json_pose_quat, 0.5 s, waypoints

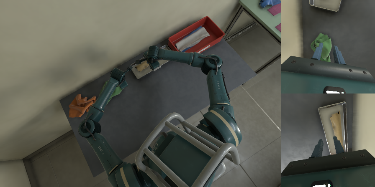R 576 -186 148, 21 1 -98, 98 0 21, 34. L 572 33 146, 21 -1 -98, -98 0 -21, 34. Base. Camera 129 56 1133, 30 -8 -95, -51 -85 -9
{"right": {"position": [0.576, -0.186, 0.148], "rotation": [0.071, 0.703, 0.704, 0.076], "gripper": 0.034}, "left": {"position": [0.572, 0.033, 0.146], "rotation": [0.072, -0.701, 0.705, -0.079], "gripper": 0.034}, "base": [0.000, 0.000, 0.000]}

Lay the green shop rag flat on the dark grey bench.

{"right": {"position": [0.576, -0.187, 0.147], "rotation": [0.070, 0.703, 0.704, 0.077]}, "left": {"rotation": [0.073, -0.701, 0.705, -0.078]}, "base": [0.001, 0.034, 0.000]}
